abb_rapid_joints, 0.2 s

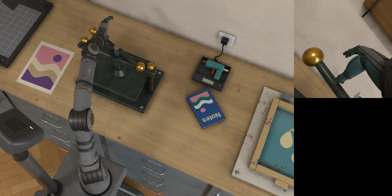R joints -39 27 -18 71 -48 19 59, 665 230 1185, 59 4 -81, 80 8 59, 73, tips 2 3 105, 18 89 104, 3 90 105. Torso joints 537. Camera -242 -387 2645, 40 18 -90, 42 -91 1
MoveAbsJ [-38.5,26.6,-17.9,71.2,-48.3,19.1,59.0], vmax, fine, tool0;
g_MoveTo 73.3;
Set_thumb [1.5,3.4,104.6];
Set_index [17.8,89.0,104.3];
Set_middle [3.4,89.7,105.3];
Set_torso [536.6];

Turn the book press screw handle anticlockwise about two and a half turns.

MoveAbsJ [-50.8,11.7,-25.0,90.4,-59.3,20.0,69.3], vmax, fine, tool0;
g_MoveTo 80.6;
Set_thumb [19.5,-5.5,104.6];
Set_middle [3.4,89.6,105.3];
